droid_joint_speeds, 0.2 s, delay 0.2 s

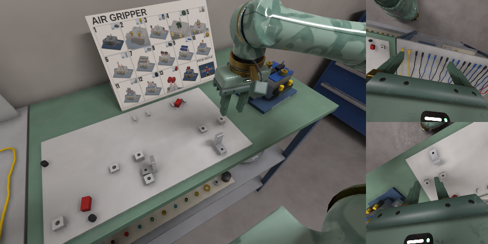R joints 90 72 -74 127 133 -120 108, 394 -313 983, 1 0 -100, 21 98 0, 37. L joints 37 146 -23 131 162 -86 32, 268 411 1123, 0 0 -100, 0 100 0, 110. Torso joints 285. Base. Head -29 49. Camera 157 -37 1317, 58 -32 -75, -48 -88 0

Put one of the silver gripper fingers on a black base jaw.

[-0.29, -0.12, -0.05, 0.07, -0.38, 0.19, -0.17, 0.67, 0.01, 0.00, 0.00, 0.00, 0.00, 0.00, 0.00, 0.00, 0.000, 0.000, 0.000, 0.00, 0.00, 0.00]
